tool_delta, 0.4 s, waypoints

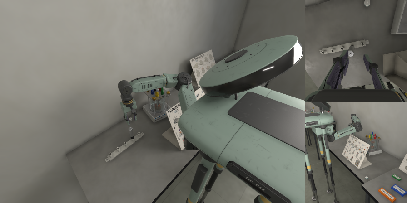R -169 659 663, 1 100 0, 86 -1 51, 42. Base. Camera 862, -3 61 79, 100 4 0

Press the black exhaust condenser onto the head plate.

R490479509501500500500 B500500500
